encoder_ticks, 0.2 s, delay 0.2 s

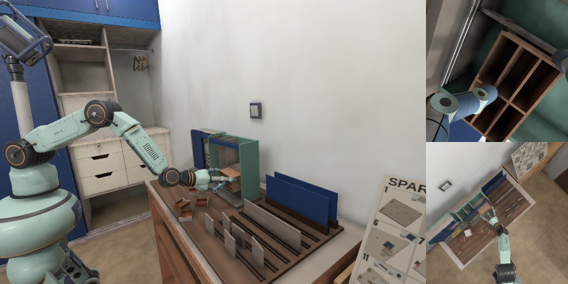R joints 36 60 82 135 47 -153, 693 -363 115, 95 -7 -31, 31 -4 95, 83, tips 0 -8 147, 64 31 149, -63 30 150. Torso joints 319. Base. Camera 260 -1057 476, 48 85 -21, 86 -51 -8
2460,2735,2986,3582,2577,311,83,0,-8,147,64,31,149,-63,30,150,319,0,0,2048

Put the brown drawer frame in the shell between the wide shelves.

2458,2739,2951,3540,2546,352,68,0,-7,146,42,27,152,-40,27,152,319,0,0,2048
